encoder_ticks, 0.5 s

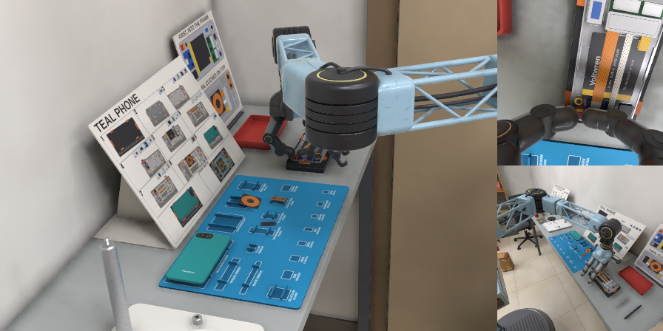R joints -41 87 -86 114 88 86 104, 639 -133 27, 0 0 -100, -100 -4 0, 3, tips 0 -14 158, 30 114 166, 0 12 160, -30 115 165. Torso joints 537. Camera 318 1273 759, 27 -85 -46, -96 -27 -7
1583,3033,1064,3348,3054,3021,3235,3,0,-14,158,30,114,166,0,12,160,-30,115,165,537

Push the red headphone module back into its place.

1577,3070,1060,3330,3053,3028,3276,0,0,-12,156,30,113,166,0,9,159,-30,114,165,557
